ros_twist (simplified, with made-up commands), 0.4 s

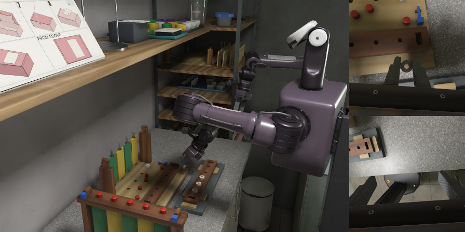R 440 -345 232, 5 29 -95, 11 -95 -29, 110. L 537 29 91, 56 2 -83, 3 -100 0, 21. Base. Camera -130 1121 828, 51 -78 -37, -84 -55 0

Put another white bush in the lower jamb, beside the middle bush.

right_twist: {linear: {x: 0.000, y: 0.000, z: 0.000}, angular: {x: 0.00, y: 0.00, z: 0.00}}
right_gripper: {position: 0.110}
left_twist: {linear: {x: -0.181, y: -0.103, z: 0.001}, angular: {x: 0.00, y: -0.01, z: -0.15}}
left_gripper: {position: 0.000}
cmd_vel: {linear: {x: 0.000, y: 0.000}, angular: {z: 0.000}}
